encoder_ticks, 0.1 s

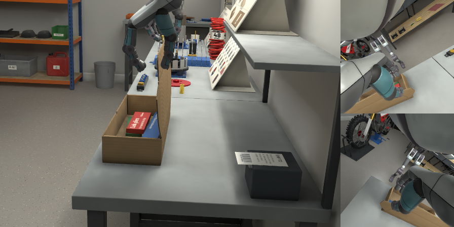R joints 126 38 -91 74 115 -115 -135, 765 -252 1021, 12 1 -99, -99 5 -12, 37, tips 22 29 153, 30 87 154, 6 87 154. L joints 127 36 -93 73 116 -115 -136, 770 250 1024, 11 0 -99, 99 5 11, 38, tips 22 -29 153, 30 -87 154, 5 -87 154. Torso joints 391. Base. Camera 849 -1324 1221, -3 96 -29, 100 5 4
3482,2475,1010,2895,3358,738,513,37,22,29,153,30,87,154,6,87,154,3495,2462,989,2874,3370,736,502,38,22,-29,153,30,-87,154,5,-87,154,391,0,0,2048

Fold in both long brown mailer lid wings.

3485,2475,1011,2896,3359,737,515,37,21,29,153,30,87,154,6,86,154,3518,2450,958,2871,3358,739,454,38,22,-28,153,30,-87,155,5,-88,154,388,0,0,2048
